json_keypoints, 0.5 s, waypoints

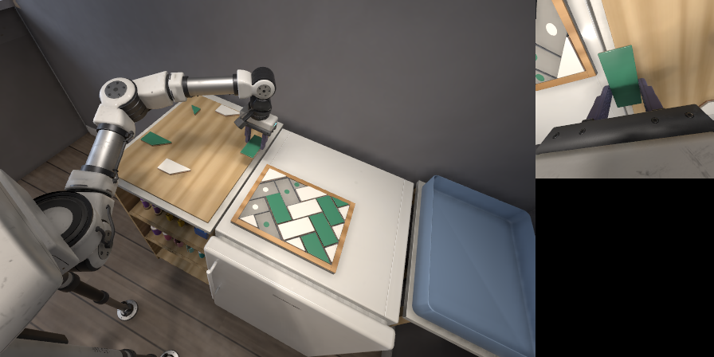R 787 -15 928, 0 0 -100, -24 97 0, 47. Base. Camera 302 -382 1537, 52 31 -80, 65 -75 13
{"arm": {"points": [787.8, -15.2, 1048.2, 795.5, -47.9, 928.2, 779.2, 17.6, 928.3]}, "base": [0.0, 0.0, 0.000]}

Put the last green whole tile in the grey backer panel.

{"arm": {"points": [762.7, -155.0, 1029.1, 784.4, -172.5, 908.9, 739.6, -136.5, 909.3]}, "base": [-0.6, -0.2, 0.000]}
